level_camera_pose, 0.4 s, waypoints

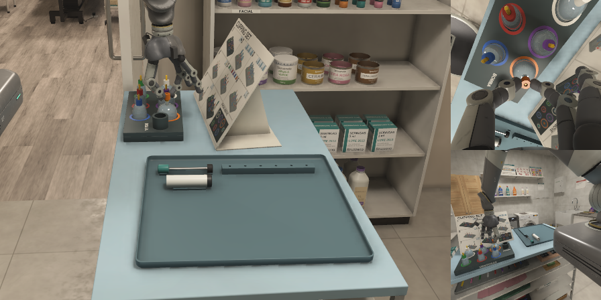R -155 594 1502, 4 100 3, 80 -5 59, 12, tips 0 -19 175, 30 98 176, 0 16 177, -30 95 177. Base. Camera 703, 1 46 89, 100 -3 0
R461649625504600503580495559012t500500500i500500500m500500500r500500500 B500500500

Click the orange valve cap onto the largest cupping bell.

R461651626504600503580495559001t500514494m500477490
